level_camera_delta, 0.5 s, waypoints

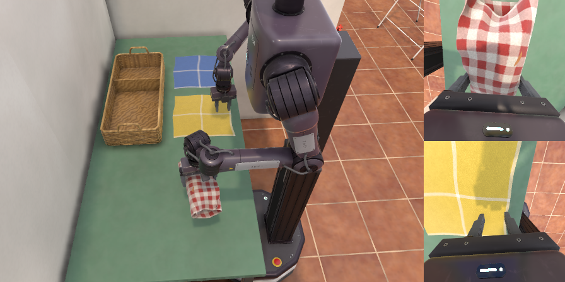R 51 1084 1113, 0 100 0, 98 0 19, 44. L -45 989 649, 0 100 0, -98 0 -20, 98. Base. Camera 1149, 0 76 64, 100 0 0

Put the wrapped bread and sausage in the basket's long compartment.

R502500500 L500500502500501500494 B500500500
